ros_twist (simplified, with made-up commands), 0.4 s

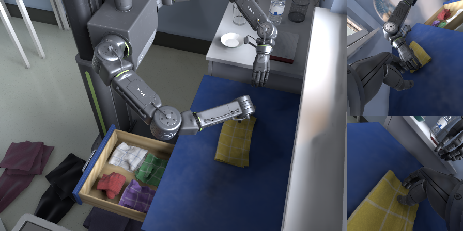R 552 -66 122, 0 0 -100, 7 100 0, 27, tips 13 20 104, 18 59 105, 4 59 105, -11 60 102, -24 62 91. L 571 52 224, 1 -18 -98, -6 98 -18, 29, tips 13 -18 105, 18 -61 105, 3 -61 106, -11 -61 102, -23 -62 92. Base. Camera 606 -992 1217, -23 60 -77, 95 32 -3

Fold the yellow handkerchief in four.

right_twist: {linear: {x: -0.001, y: -0.008, z: 0.002}, angular: {x: 0.00, y: 0.00, z: 0.00}}
right_gripper: {position: 0.016}
right_thumb: {thumb_x: 0.000, thumb_y: 0.014, thumb_z: 0.000}
right_index: {index_x: 0.000, index_y: -0.016, index_z: 0.000}
right_middle: {middle_x: 0.000, middle_y: -0.016, middle_z: -0.002}
right_ring: {ring_x: 0.000, ring_y: -0.021, ring_z: 0.000}
right_little: {little_x: 0.002, little_y: -0.023, little_z: 0.000}
left_twist: {linear: {x: 0.000, y: 0.000, z: 0.000}, angular: {x: 0.00, y: 0.00, z: 0.00}}
left_gripper: {position: 0.029}
left_thumb: {thumb_x: 0.000, thumb_y: 0.000, thumb_z: 0.000}
left_index: {index_x: 0.000, index_y: 0.000, index_z: 0.000}
left_middle: {middle_x: 0.000, middle_y: 0.000, middle_z: 0.000}
left_ring: {ring_x: 0.000, ring_y: 0.000, ring_z: 0.000}
left_little: {little_x: 0.000, little_y: 0.000, little_z: 0.000}
cmd_vel: {linear: {x: 0.000, y: 0.000}, angular: {z: 0.000}}
